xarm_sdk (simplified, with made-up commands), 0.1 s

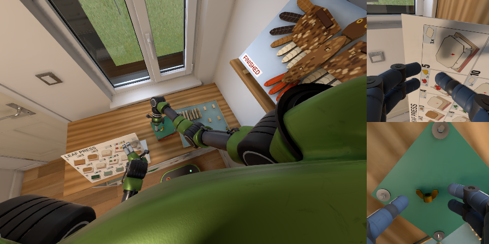R 509 22 899, 1 0 -100, 82 -57 0, 50, tips 0 -34 145, 12 33 146, -12 33 146. L 366 229 1050, 87 33 -37, -39 0 -92, 18, tips 0 18 146, 12 -17 146, -12 -17 147. Base. Head -20 64. Camera 90 -19 1771, 40 -15 -90, -34 -94 0
right.set_servo_cartesian([509.0, 21.5, 898.9, 179.7, -0.5, 55.5])
right.set_gripper_position(338)
right.move_thumb(0.0, -33.9, 145.3)
right.move_index(11.5, 33.3, 146.3)
right.move_middle(-11.5, 33.3, 146.5)
left.set_servo_cartesian([365.5, 228.9, 1049.8, -111.8, 7.3, -72.2])
left.set_gripper_position(121)
left.move_thumb(0.0, 18.1, 145.6)
left.move_index(11.5, -17.1, 146.4)
left.move_middle(-11.5, -16.7, 146.7)
base.move(0.0, 0.0, 0.0)
head.move(-19.6, 64.5)

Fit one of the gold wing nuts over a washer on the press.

right.set_servo_cartesian([509.1, 21.7, 899.3, 179.8, -0.4, 56.0])
right.set_gripper_position(339)
right.move_thumb(0.0, -34.3, 145.1)
right.move_index(11.5, 33.6, 146.4)
right.move_middle(-11.5, 33.0, 146.6)
left.set_servo_cartesian([365.5, 228.6, 1049.9, -111.7, 7.4, -72.2])
left.set_gripper_position(119)
left.move_thumb(0.0, 17.4, 145.1)
left.move_index(11.5, -16.5, 146.3)
left.move_middle(-11.5, -16.9, 146.7)
base.move(-0.1, 0.0, 0.0)
